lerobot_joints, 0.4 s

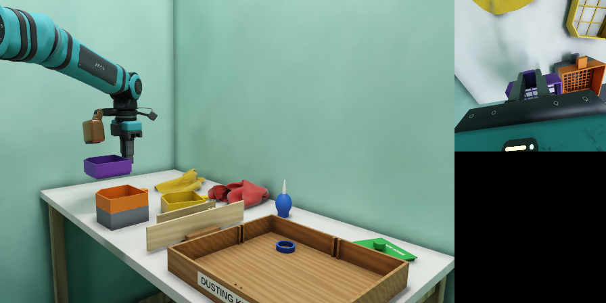R joints -7 11 93 0 75 -145, 760 79 138, 0 0 -100, -48 -88 0, 21. Camera -211 -584 367, 93 32 -17, 33 -94 2
{"j1.pos": -6.5, "j2.pos": 10.9, "j3.pos": 93.3, "j4.pos": -0.2, "j5.pos": 75.4, "j6.pos": -144.8, "grip.pos": 19}

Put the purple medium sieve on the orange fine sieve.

{"j1.pos": 1.6, "j2.pos": 3.3, "j3.pos": 102.9, "j4.pos": -0.2, "j5.pos": 73.5, "j6.pos": -153.6, "grip.pos": 0}
